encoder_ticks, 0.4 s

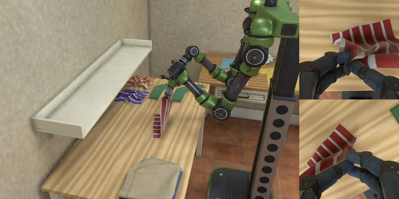R joints -12 8 124 26 -88 135, 543 -84 284, 30 0 -96, -47 -87 -15, 0, tips 0 -2 141, 12 4 143, -12 3 143. L joints -4 14 120 42 -111 105, 541 121 284, 30 0 -95, -11 -99 -4, 0, tips 0 6 142, 12 -6 144, -12 -6 145. Torso joints 708. Base. Camera 201 1634 1182, 25 -82 -51, -96 -28 -2
1915,2141,3464,2348,1046,3588,0,0,-2,141,12,4,143,-12,3,143,1999,2202,3408,2525,782,3243,0,0,6,142,12,-6,144,-12,-6,145,708,0,0,2048

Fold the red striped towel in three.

1905,2065,3493,2345,1066,3592,0,0,12,133,12,-8,138,-12,-7,138,1996,2123,3446,2520,803,3253,0,0,-11,133,12,8,138,-12,8,138,708,0,0,2048
